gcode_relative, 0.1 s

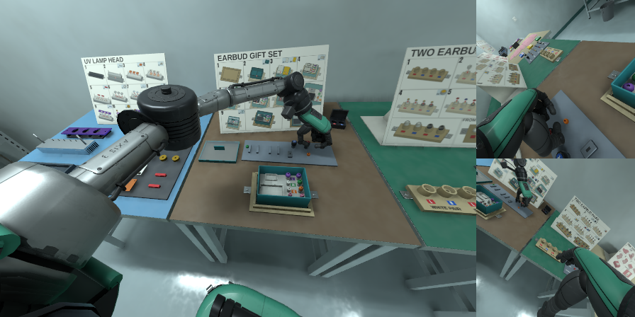R 302 -422 235, 0 0 -100, 98 21 0, 96, tips 15 -12 123, 21 106 124, 4 106 125, -13 107 122, -28 104 102. L 625 -28 36, 0 -1 -100, 0 100 -1, 7, tips 17 -31 106, 18 -63 108, 6 -43 74, -10 -40 66, -22 -40 60. Base. Camera 172 32 422, 62 30 -72, 36 -93 -8

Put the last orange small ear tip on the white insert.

T2 G91 G1 X-2.0 Y0.2 Z-6.4
